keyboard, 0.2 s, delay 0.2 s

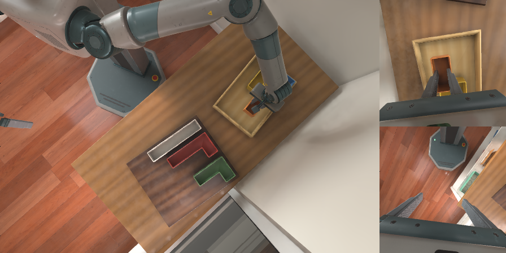R -645 833 104, 0 100 0, 92 0 -40, 128. L 318 1034 193, 0 100 0, -77 0 64, 27. Base. Camera 1128, 1 100 9, 100 -1 0

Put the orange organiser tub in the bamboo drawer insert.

L> d1 f5 z3
